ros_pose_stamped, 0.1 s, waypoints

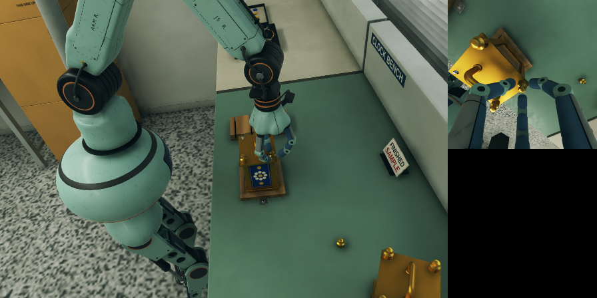R 361 -238 153, -1 0 -100, 0 -100 0, 27, tips 0 -22 147, 19 10 146, -18 11 147. Base. Camera 121 -826 755, 15 73 -66, 93 -34 -17
pose: {position: {x: 0.3606, y: -0.2382, z: 0.1533}, orientation: {x: 1.000, y: 0.000, z: -0.004, w: 0.000}}
gripper: {position: 0.0269}
thumb: {thumb_x: 0.0000, thumb_y: -0.0217, thumb_z: 0.1466}
index: {index_x: 0.0185, index_y: 0.0105, index_z: 0.1465}
middle: {middle_x: -0.0185, middle_y: 0.0108, middle_z: 0.1468}
base: {forward: 0.0000, left: 0.0000, turn_left: 0.000}

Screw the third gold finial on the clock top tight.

pose: {position: {x: 0.3587, y: -0.2380, z: 0.1482}, orientation: {x: 1.000, y: 0.000, z: -0.004, w: 0.000}}
gripper: {position: 0.0279}
thumb: {thumb_x: 0.0000, thumb_y: -0.0216, thumb_z: 0.1466}
index: {index_x: 0.0186, index_y: 0.0106, index_z: 0.1465}
middle: {middle_x: -0.0188, middle_y: 0.0105, middle_z: 0.1467}
base: {forward: 0.0006, left: -0.0002, turn_left: 0.000}
